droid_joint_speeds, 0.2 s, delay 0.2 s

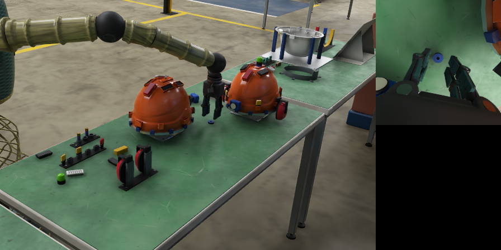R joints 103 22 32 45 -40 -66 145, 1002 -388 52, 0 0 -100, -64 77 0, 44. Torso joints 586. Base. Camera 242 -2090 875, 32 84 -43, 94 -33 5

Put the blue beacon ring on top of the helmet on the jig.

[-0.07, -0.02, -0.01, -0.03, 0.02, 0.05, -0.01, 0.61, 0.000, 0.000, 0.000, 0.00]
